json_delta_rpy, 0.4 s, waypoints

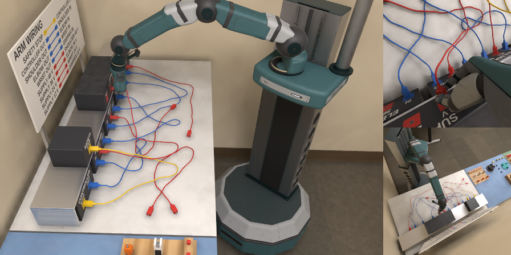R 467 -566 941, -15 -68 -72, 44 60 -66, 2, tips 18 35 124, 16 59 126, 7 45 63. Base. Camera 1208 477 1814, -58 -48 -66, -65 76 1

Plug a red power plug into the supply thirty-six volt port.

{"arm": {"position": {"x": 4.4, "y": -9.0, "z": 0.1}, "rotation": {"roll": -0.2, "pitch": -0.3, "yaw": 0.0}, "grip": 0.00, "thumb": {"thumb_x": 1.8, "thumb_y": 31.6, "thumb_z": -14.9}, "index": {"index_x": 5.9, "index_y": -32.3, "index_z": -17.1}, "middle": {"middle_x": 0.0, "middle_y": -0.4, "middle_z": 0.2}}}
